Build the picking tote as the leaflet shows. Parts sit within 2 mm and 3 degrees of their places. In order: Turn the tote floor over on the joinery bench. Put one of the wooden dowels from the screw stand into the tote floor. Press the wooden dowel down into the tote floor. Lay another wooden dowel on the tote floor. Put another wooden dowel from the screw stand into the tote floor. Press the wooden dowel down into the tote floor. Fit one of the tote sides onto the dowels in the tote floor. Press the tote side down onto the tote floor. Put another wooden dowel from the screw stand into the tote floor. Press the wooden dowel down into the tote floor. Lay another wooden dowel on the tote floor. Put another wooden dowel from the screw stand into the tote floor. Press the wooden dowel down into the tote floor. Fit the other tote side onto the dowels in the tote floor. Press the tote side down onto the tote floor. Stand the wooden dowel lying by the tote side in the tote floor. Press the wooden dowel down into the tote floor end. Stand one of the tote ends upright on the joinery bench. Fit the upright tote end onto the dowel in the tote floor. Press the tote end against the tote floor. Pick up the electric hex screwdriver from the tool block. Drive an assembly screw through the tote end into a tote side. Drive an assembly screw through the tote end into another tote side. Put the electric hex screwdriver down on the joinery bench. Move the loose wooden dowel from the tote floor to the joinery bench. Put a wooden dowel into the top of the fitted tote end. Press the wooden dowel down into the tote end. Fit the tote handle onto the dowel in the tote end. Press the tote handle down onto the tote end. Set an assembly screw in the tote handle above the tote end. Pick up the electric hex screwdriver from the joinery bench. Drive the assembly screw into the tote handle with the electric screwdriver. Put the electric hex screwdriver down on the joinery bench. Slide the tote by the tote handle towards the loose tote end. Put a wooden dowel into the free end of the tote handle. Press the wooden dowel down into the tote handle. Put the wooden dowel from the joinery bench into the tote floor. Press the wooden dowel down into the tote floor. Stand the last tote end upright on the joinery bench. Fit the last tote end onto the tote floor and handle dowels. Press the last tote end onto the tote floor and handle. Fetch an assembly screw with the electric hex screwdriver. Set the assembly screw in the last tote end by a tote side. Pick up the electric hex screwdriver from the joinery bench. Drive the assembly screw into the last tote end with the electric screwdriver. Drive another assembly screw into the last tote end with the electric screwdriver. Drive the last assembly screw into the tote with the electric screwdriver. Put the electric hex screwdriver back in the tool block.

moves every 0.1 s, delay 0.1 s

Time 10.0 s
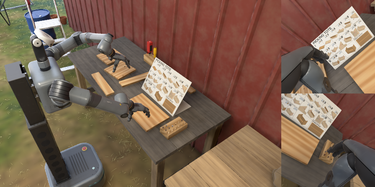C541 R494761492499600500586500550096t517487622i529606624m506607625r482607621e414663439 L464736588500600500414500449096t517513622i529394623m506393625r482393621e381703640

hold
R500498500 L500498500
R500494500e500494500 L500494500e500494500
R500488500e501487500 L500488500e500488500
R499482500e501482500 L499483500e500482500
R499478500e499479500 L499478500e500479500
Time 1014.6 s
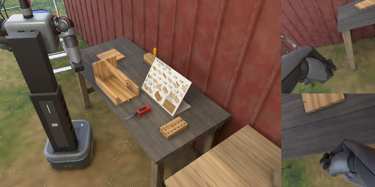C541 R341778707428555542563578506000t538564602i525543564m506540565r487537560e383736598 L216796728520597487447500415000t538437602i525458564m506460565r487463559e195698643

B553495426
B551496430
B548496435
B545496438
B542497441
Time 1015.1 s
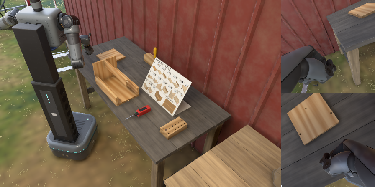C541 R371778725442555561562578489000t538564602i525543564m506540565r487537560e380736608 L257796779516597482425499434000t538437602i525458564m506460565r487463559e212698704

B538497449
B534497454
L499499499 B530498460
R499499499 B526498469
R499499499500499500500 B522498475
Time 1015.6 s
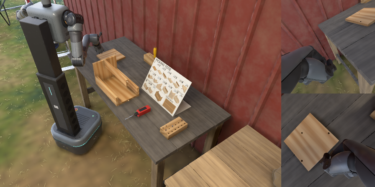C541 R395778731456555571558578476000t538564602i525543564m506540565r487537560e380736615 L295796808511597479413499451000t538437602i525458564m506460565r487463559e235698744

L499499499 B517499480
B511499488
R498499500 L498499498 B506499493
R498499499
hold
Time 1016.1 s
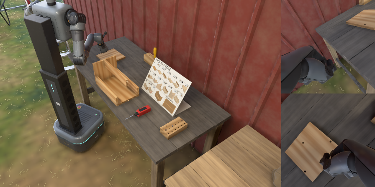C541 R405778734461555574556578472000t538564602i525543564m506540565r487537560e381736619 L310796817510597478410499457000t538437602i525458564m506460565r487463559e246698757

hold
hold
hold
hold
hold
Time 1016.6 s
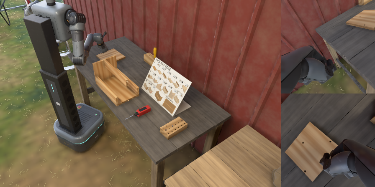C541 R404778733461555574556578472000t538564602i525543564m506540565r487537560e381736619 L310795817510597478410500457000t538437602i525458564m506460565r487463559e246698757

hold
hold
L500500500
Li500501501 B500500500
Lt505496499i499501517m500501508r500500502
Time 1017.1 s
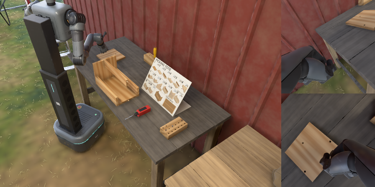C541 R404778733461555574556578472000t538564602i525543564m506540565r487537560e381736619 L310795817510597478409500458000t538437602i525458564m506460565r487463559e246698757

Lt517484493i501477548m500493537r501501522
Lt522473484i506426548m500449560r499473555
Lt514467476i509400512m500392531r494417550
Lt503475478m500402502r491398516
Lt499487487
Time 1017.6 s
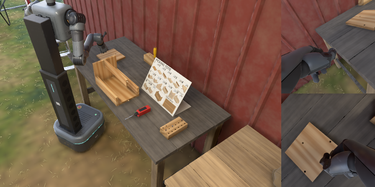C541 R405778733461555574556578472000t538564602i525543564m506540565r487537560e381736619 L310795817510597478409500458011t564407583i531375611m506383626r484411622e246698757

Lt496495496i501493493
Lt498501503i500503503m500508506r500497497
Lt495509511i498514513m500552518r503531515
Lt489516516i498520516m500595493r508582506
Lt479520515i498521515m500588452r508594464
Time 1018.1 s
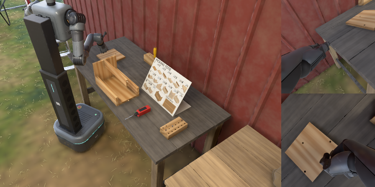C541 R404778733461555574556578472000t538564602i525543564m506540565r487537560e381736619 L310795817510597478409500458009t557404582i532368607m506389625r481382615e246698757

Lt482515511i498514508m500549441r504562441
Lt487508503i499509505r501520456
Lt495504501i499507503
Lt497502500m500500496r500500494
Ri500499501 Lt499501499r500499495
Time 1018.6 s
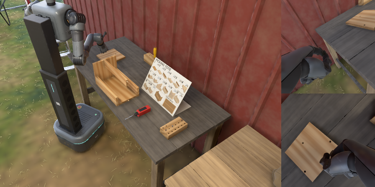C541 R404778733461555574556578472000t538564602i525543564m506540565r487537560e381736619 L310795817510597478409500458000t536421594i530387619m506460567r487464564e246698757

Rt505504498i499498518m500499508r500500501 Lt499501500
Rt517516492i501523548m500507537r501499521
Rt521527483i506573548m500551560r499527555
Rt514532476i509600512m500608531r494583551
Rt503525479m500598503r491602516
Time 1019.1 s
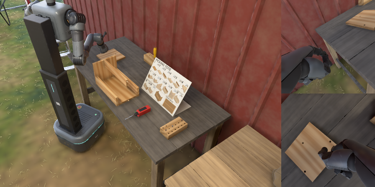C541 R404778733461555574556578472000t556577596i526566613m506548605r488537586e381736619 L310795817510597478409500458000t535423594i530390620m506460565r487463559e246698757

Rt496514488r493574486
Rt497505496i501507493m500514489
Rt498499502i500497503m500492505r500504497
Rt496492510i499488511m500443517r503475514
Rt490485515i497476518m500403490r507422508
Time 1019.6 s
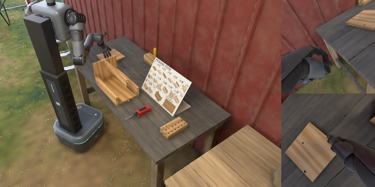C541 R405778733461555574556578472024t559601576i533640599m506643610r479637603e381736619 L310795817510597478409500458000t535423595i530390620m506460565r487463559e246698757

Rt481480515i498479515m500413449r508405468
Rt481486509r505433444
Rt487492504i499492504
Rt495495503i499493503m500499492
Rt498497502m500500494r500500494
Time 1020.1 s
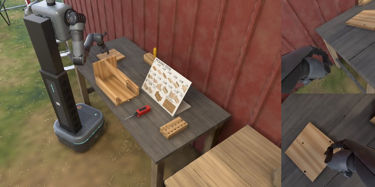C541 R404778733461555574556578472000t538581593i530615618m506540571r487537568e381736619 L310795817510597478409500458000t535423595i530390620m506460565r487463559e246698757

R505500502t499498501m500501495r500501495 L504500499499499500500
R523500509t499499501 L518500495495493501500
R541501516500501500500t499499499 L532500491491487502500
R547506518 L539500491490485502500
R546513518t500500499e528505523 L540500490490485502500
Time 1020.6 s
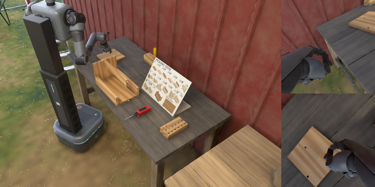C541 R414778737462555574556578472000t535577595i530610620m506541565r487537560e386738624 L317795814511595472414495449000t535423595i530390620m506460565r487463559e248698759

R544521517500501500500e528503522 L538500489489484502500
R542527516 L537500490489484502500
R540531515 L538500489489484502500
R535530513500501499500 L537500490490484502500
R521519507 L538501490490484502500e518508505
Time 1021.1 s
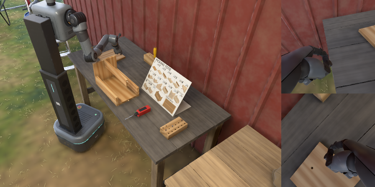C541 R437791747462554575555578472000t535577594i530610620m506541565r487537559e400740637 L339795808518588457433479429000t535423595i530390620m506460565r487463559e256699764

L538501489489484502500e520510504
R499500499 L536500489489484501500e520512502
L535500488490484501500
L537500489490484502500
L538501490489485502500
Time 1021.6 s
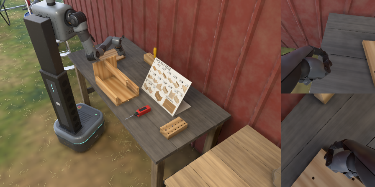C541 R443795749463555575556578471000t535577594i530610620m506541565r487537559e403739641 L360795802530579447456462418000t535423595i530390620m506460565r487463559e267705766

L538501489489485502500
L538500488490484502500
L537500488490484502500
L536500489490485502500
L537500489490485502500e530507497
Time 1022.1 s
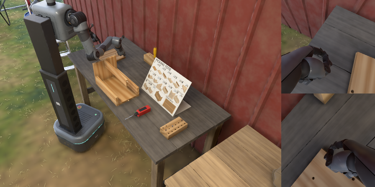C541 R443796749463555575556578471000t535577594i530610620m506541565r487537559e403739641 L381796796544569442482444419000t535423595i530390620m506460565r487463559e282712765

L538501488490484501500e531506496
L537501488490484502500
L537500488489485502500
L537500488489485502500
L533500489491486502500
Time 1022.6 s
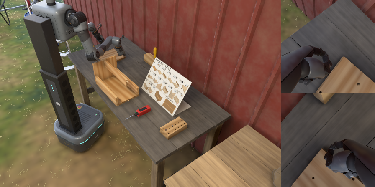C541 R443796749463555575556578471000t535577594i530610620m506541565r487537559e403739641 L402796790559559444506428431000t535423595i530390620m506460565r487463559e299716762

L520500493495492501500
hold
hold
hold
hold
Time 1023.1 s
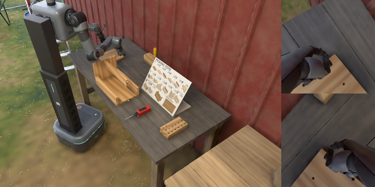C541 R443796749463555575556578471000t535577594i530610620m506541565r487537559e403739641 L412796787565555447516422440000t535423595i530390620m506460565r487463559e309717759

R501501500 L500501500
R501509501 L502508500500499499500
R501516501 L503515500
R501517502 L502517500500500499500
R501516502 L502516500
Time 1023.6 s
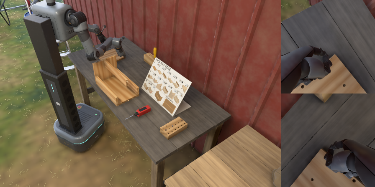C541 R443799749463555575556578471000t535577594i530610620m506541565r487537559e403740642 L412799787566554447516422440000t535423595i530390620m506460565r487463559e311717757

R499515501 L502514499
R498512501 L502511499
R499507501 L500507499
L499503499
hold
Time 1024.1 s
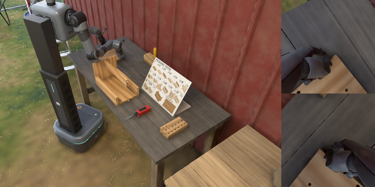C541 R443806750463555575556578471000t535577594i529609621m506541565r487537559e402740644 L413805787566554447515422439000t535423595i529392621m506460565r487463559e317718754

Ri500502500 Li500498499
L500502499i500497499
R498499502i500503499 L501499497
R497498504 L503497495
R495498507i500503499 L505498493i500498500
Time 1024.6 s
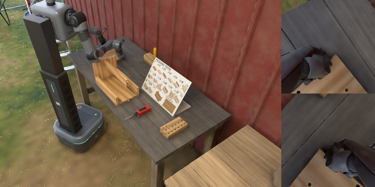C541 R442805750463555575556577471000t535577594i529609621m506541565r487537559e402740644 L413805787566554448515422439000t535423595i529390621m506460565r487463559e316718754

R493498509 L507498492
R492499509i500499500 L507499490i500501500
R492500509 L507499490
R494500507 L506500492i500504501
Li499505502
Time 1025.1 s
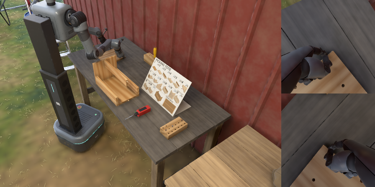C541 R440805754463555575556577470000t535577594i530616618m506541565r487537559e401740647 L416804783566554448516422439000t535423595i530384618m506460565r487463559e317719753

Ri499494502
Ri499493503 L503500496
R497498503i499492503 L503498495499501498500i499507503
R496494503502499501500i499491504e503500496 L502494495i499509504e492500506
R496490502503499500500i499490505 L501489495500501497500i499510504
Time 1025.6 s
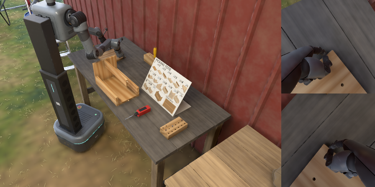C541 R439804754464556574556577470000t535577594i530618617m506541565r487537559e400740647 L417804783566555449516423439000t535423595i530383617m506460565r487463559e316719753

R496485501503499498500i499488505 L501485495500501496500i499512505
R495479500504499497500i499487505 L500479494501501496500i499513505
R494473501505498497500i499487505 L499474493502501495500i499514506
R493470501505498497500i499486505 L498470493503501494500i498514506
R493467501506499496500i498485506 L499467493503502493500i498515506
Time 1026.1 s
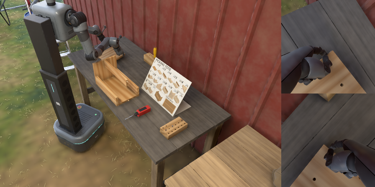C541 R438796753466555576560575473000t535577594i530616618m506541565r487537559e399741642 L415795782569554451513424436000t535423595i530384618m506460565r487463559e306719757

R493466501507499495500 L499467492503502492500i498517506e477498506
R492466501507498494500i498484506 L499466491503502492500i498518506e477498505
R490467499507498494500i498482506 L498467490503502492500i498519506e477500503
R486469497507498495500i498481506 L495469487504502492500i498519506e476502500
R477472490507498495500i498481506 L486472479504502491500i498519506e467504495
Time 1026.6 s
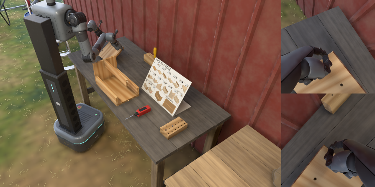C541 R437779751473552581568570478000t535577594i530614619m506541565r487537559e395740635 L413778781574550456506429430000t535423595i530387619m506460565r487463559e293719760

R468475483507498495500i498481506e477493470 L477475472503502491500i498519505
R464480478505498497500i498480506e476491468 L471479469501503494500i498519505
R464483477e477489469 L469483469500503496500i498519505
R467488478503497501500i498481505 L471488471
R469493479 L473493474
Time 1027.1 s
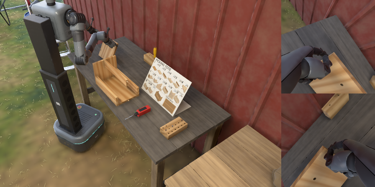C541 R424766740478549584574565482000t535577594i530610621m506541565r487537559e383737621 L399766771578547460500435424000t535423595i529390621m506460565r487463559e272720755

R471497480i498483504 L475497476
R472499482 L476499477
R475500485i499487503e487486480 L480501478
R478501489e491487483 L484502481
R487502495 L492502488
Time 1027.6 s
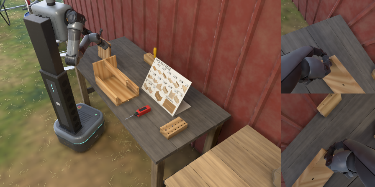C541 R411764727477548585575565484000t535577594i529605622m506541565r487537559e371728607 L384764760579547460499435424000t535423595i529396623m506460565r487463559e257719749

R495501500i499490502 L499501495i499509502
hold
Li499508502
Ri499494502 L502501496i499507502
Ri500495502 Li499506502
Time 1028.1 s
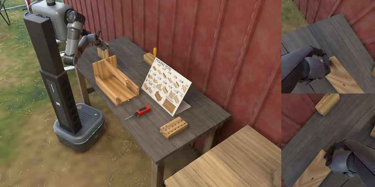C541 R408764725477548585574565484000t535577594i529604622m506541565r487537559e369726604 L381764759579546459499435424000t535423595i529397623m506460565r487463559e254718747

Ri500496502 Li499505501
R498501502 L502501498i500504501
R500501502 L502501499i500503501
R501501501 L501500500i500502501
R501500500i500497500 L500500501i500501500
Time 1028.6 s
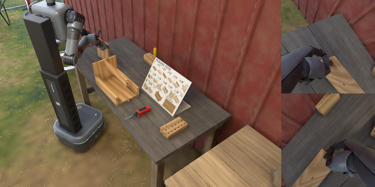C541 R408764725476547585574565485000t535577594i529606623m506541565r487537559e370726604 L381764759578546458498434425000t535423595i529396623m506460565r487463559e254718747

R503500497i500498500 L498500503i500498499
R505500494i500500499 L495500506i500497499
R507499491i500502499 L493499510i500495499
R509497489i501506498 L491497511i500496499e493488507
R509489489 L491489510i500497499
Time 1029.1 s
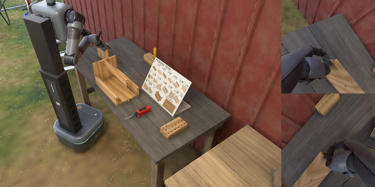C541 R410764723475546585574566486000t535577594i529604622m506541565r487537559e371724602 L379764761578545457498434425000t535423595i529393622m506460565r487463559e253716748

R507482491i500504499e514492488 L492482509
R503483495e549487481 L495485507
R501490499e586477479 L498491504
R504494498e599464487 L500493501
R506497497e570467495 L500493502
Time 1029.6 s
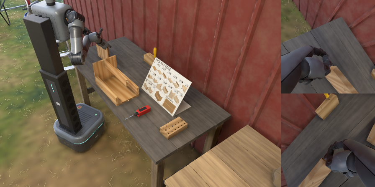C541 R413757719475547585574566485000t535577594i530610621m506541565r487537559e392717594 L375757765578545457497434425000t535423595i529390621m506460565r487463559e249709752

R503499498e529484499 L499494503
Re506496500 L496494503
R497499500 L495493502
L497493502
L500494502
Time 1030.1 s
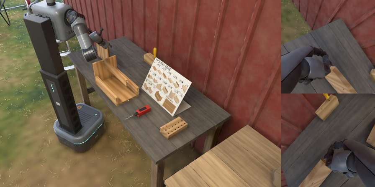C541 R414756718475547585574566486000t535577594i530610621m506541565r487537559e410709593 L375753767578545457497434425000t535423595i529390621m506460565r487463559e248707753

L501494501
hold
hold
hold
L499500500
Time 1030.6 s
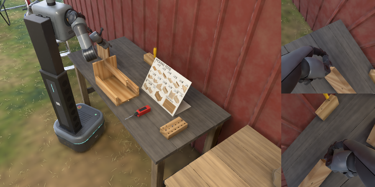C541 R414756718475547585574566486000t535577594i530610621m506541565r487537559e410709593 L375751767578545457497434425000t535423595i529390621m506460565r487463559e247705754

hold
hold
hold
hold
hold
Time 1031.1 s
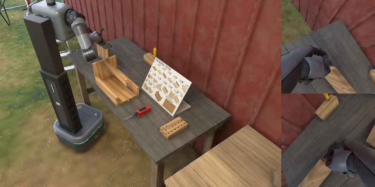C541 R414756718475547585574566486000t535577594i530610621m506541565r487537559e410709593 L374751767578545457497434425000t535423595i529390621m506460565r487463559e247705754

hold
hold
hold
hold
hold
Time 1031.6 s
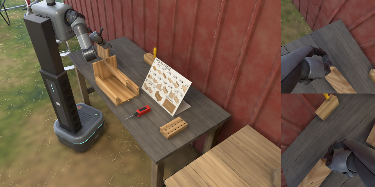C541 R414756718475547585574566486000t535577594i530610621m506541565r487537559e410709593 L374751767578545457497434425000t535423595i529390621m506460565r487463559e247705754

hold
hold
hold
hold
hold
hold
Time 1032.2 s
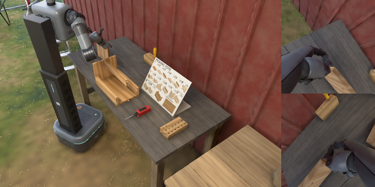C541 R414756718475547585574566486000t535577594i530610621m506541565r487537559e410709593 L374751767578545457497434425000t535423595i529390621m506460565r487463559e247705754

Rt499492510i500499501m500499506r500500501
Rt496466527i500498502m500501525r501495514
Rt490437530i500497502m500530553r500513548
Rt485427518i500497502m500554551r497545560
Rt485441502m500562530r495570543
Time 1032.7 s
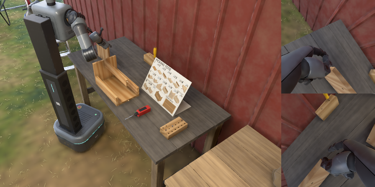C541 R414756718475547585574566486012t532547620i529608622m506543594r488533579e410709593 L374751767578545457497434425000t535423595i529390621m506460565r487463559e247705754

Rt490466495m500536509r496552515
Rm500520500
Rm500508499r499512497
hold
hold
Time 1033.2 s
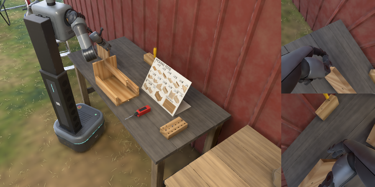C541 R414756718475547585574566486096t517487622i529607623m506606625r482603622e410709593 L374751767578545457497434425000t535423595i529390621m506460565r487463559e247705754

hold
hold
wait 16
R507499515498497497500t500510502i500497501m500496500r500496500e505516515 L492492507505506501500
R514497531496493494500t500516502i499491501m500491500r501490500e509530531 L484484514509513501500
R516496537495492494500t500517501i499489501m500487500r501487500e513531537 L481482517511515501500
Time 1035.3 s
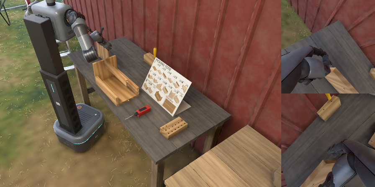C541 R416756722474549583576563487096t517492623i529604624m506605624r482604621e411711595 L372749768575548455493438422000t535423595i529390621m506460565r487463559e246703755

R515497534495493494500t500513500i499488500m500488500r501487500 L481483517511515502500
R512497527495494495500t500512500i499488500m500488500r501487500 L481482515511515502500
R509497521496494495500t500508500i499488500m500488500r501488500 L481481514512515502500
R507498517496494495500t500507500i499488500m500488500r501489500 L481481513512515502500
R506498517496494494500t500508499i500498500m500499500r500497500 L481481514511516502500
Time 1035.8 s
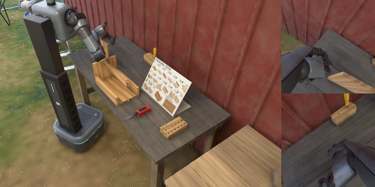C541 R423755738469559575584554492056t517512624i527584625m506585624r484583621e420722613 L361740777559562448472455415000t535423595i529390621m506460565r487463559e240681758

R506498517495493494500t502526495i499490499m500497499r500499500 L481483515511516502500
R505498517495492494500t500501500i500497500m500496500r500498500e519497523 L481486515511515501500
R503498516494491493500t501512498i499488499m500491499e519495522 L481488514511515501500
R502498515494490492500t499487502i500502500m500498500 L481490513512516502500
R501498514494490491500 L481492513512516502500
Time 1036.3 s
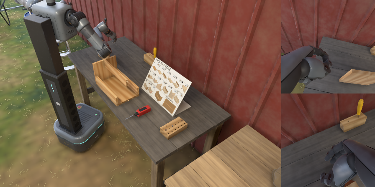C541 R425754747466570563590543501031t518527622i526573624m506576624r485579621e430722626 L350732785542575448449472419000t535423595i529390621m506460565r487463559e237665756

R501498514493489491500m500502501 L480494514512515502500
R499499513492488491500 L481496513511515502500
R498498513492488490500 L481498513511516502500
R497499512492488490500 L481500513512516502500
R496499511492487489500 L481503513512515502500
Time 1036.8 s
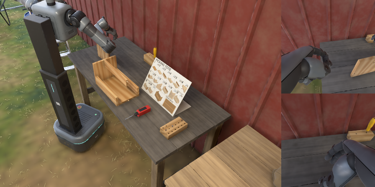C541 R424754753468583545595527517046t517516623i526578624m506578625r485578621e437719639 L338730792525587457428487432000t535423595i529390621m506460565r487463559e235658754

R495498508492487489500 L481505513511515502500
R495498507492488490500e510491520 L480507513511516502500
R494499505492489491500 L480509513512516502500
R493499503493489492500 L481511513512515502500
R492499501494490492500 L480511512512515502500
